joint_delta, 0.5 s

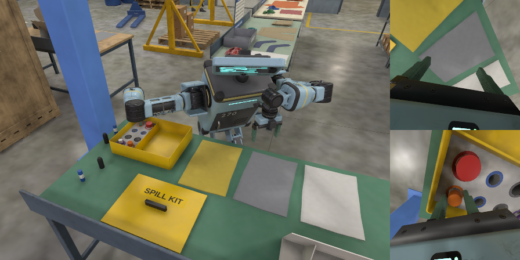R joints 139 69 81 121 89 78 85, -147 -548 71, -1 0 -100, 100 -10 -1, 38. L joints 138 12 -85 97 -71 97 -94, 432 -7 248, 0 0 -100, 0 100 0, 110. Torso joints 371. Base. Camera 1257 -598 996, -77 23 -59, 29 96 -1

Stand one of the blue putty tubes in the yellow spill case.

R473490424489453591521500 B500500500
